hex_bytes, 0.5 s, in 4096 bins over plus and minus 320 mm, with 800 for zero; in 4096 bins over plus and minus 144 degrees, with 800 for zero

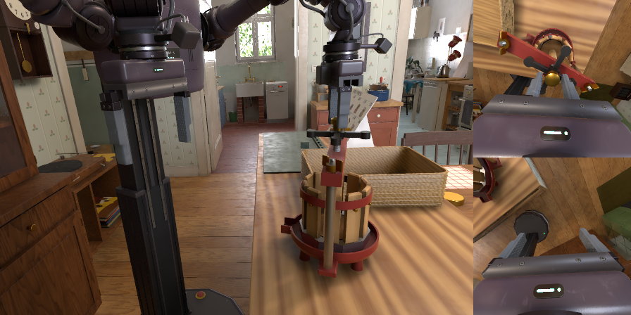R -127 110 425, 0 100 0, -53 0 -85, 110. L 206 130 611, -1 100 0, 4 0 -100, 39. Base. Camera 447, -2 31 95, 100 6 0

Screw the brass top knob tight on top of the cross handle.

8008008008008008000008018057FD7FD80247FA62800800800
